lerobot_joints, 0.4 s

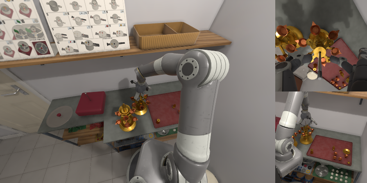R joints -14 31 26 105 -35 55 53, 506 303 231, 3 -1 -100, 96 -29 3, 51, tips 0 -38 160, 30 120 162, 0 36 162, -30 117 164. Torso joints 844. Base. Head 18 50. Camera 13 180 908, 61 19 -77, 30 -95 0
{"j1.pos": -13.9, "j2.pos": 31.4, "j3.pos": 26.4, "j4.pos": 104.5, "j5.pos": -35.0, "j6.pos": 55.4, "j7.pos": 52.9, "grip.pos": 33, "thumb_x.pos": 0.0, "thumb_y.pos": -38.1, "thumb_z.pos": 160.1, "index_x.pos": 30.3, "index_y.pos": 119.6, "index_z.pos": 161.5, "middle_x.pos": 0.0, "middle_y.pos": 35.8, "middle_z.pos": 162.0, "ring_x.pos": -30.3, "ring_y.pos": 116.6, "ring_z.pos": 163.6, "t1.pos": 843.9, "forward.pos": 0.0, "left.pos": 0.0, "turn_left.pos": 0.0, "pan.pos": 17.6, "tilt.pos": 50.5}

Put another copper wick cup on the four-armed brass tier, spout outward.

{"j1.pos": -7.7, "j2.pos": 25.1, "j3.pos": 23.6, "j4.pos": 111.1, "j5.pos": -31.9, "j6.pos": 56.3, "j7.pos": 61.4, "grip.pos": 33, "thumb_x.pos": 0.0, "thumb_y.pos": -38.4, "thumb_z.pos": 159.9, "index_x.pos": 30.3, "index_y.pos": 123.6, "index_z.pos": 157.6, "middle_x.pos": 0.0, "middle_y.pos": 36.4, "middle_z.pos": 162.2, "ring_x.pos": -30.3, "ring_y.pos": 123.7, "ring_z.pos": 157.6, "t1.pos": 844.0, "forward.pos": -0.2, "left.pos": 0.0, "turn_left.pos": 0.0, "pan.pos": 17.6, "tilt.pos": 50.4}
